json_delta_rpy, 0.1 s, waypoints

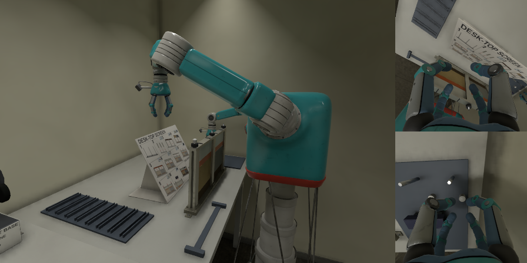R 522 -531 69, 0 1 -100, -68 -73 -1, 31, tips 0 -23 123, 22 0 123, 0 22 123, -22 0 123. L 499 152 372, -1 0 -100, 99 -11 -1, 50, tips 0 32 123, 32 0 123, 0 -32 123, -32 0 123. Base. Camera -12 900 477, 40 -89 -19, -91 -42 3

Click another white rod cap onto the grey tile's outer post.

{"right": {"position": {"x": 0.0, "y": 0.0, "z": -25.0}, "rotation": {"roll": 0.0, "pitch": 0.0, "yaw": -0.5}, "grip": 0.24, "thumb": {"thumb_x": 0.0, "thumb_y": 0.5, "thumb_z": -0.8}, "index": {"index_x": 0.1, "index_y": 0.0, "index_z": 0.0}, "middle": {"middle_x": 0.0, "middle_y": 0.1, "middle_z": 0.0}, "ring": {"ring_x": 0.4, "ring_y": 0.0, "ring_z": -0.1}}, "left": {"position": {"x": -0.1, "y": -0.6, "z": -0.6}, "rotation": {"roll": 0.1, "pitch": -0.1, "yaw": -0.1}, "thumb": {"thumb_x": 0.0, "thumb_y": -0.4, "thumb_z": -0.1}, "index": {"index_x": 0.1, "index_y": 0.0, "index_z": -0.1}, "middle": {"middle_x": 0.0, "middle_y": -0.1, "middle_z": -0.1}, "ring": {"ring_x": 0.3, "ring_y": 0.0, "ring_z": -0.1}}}
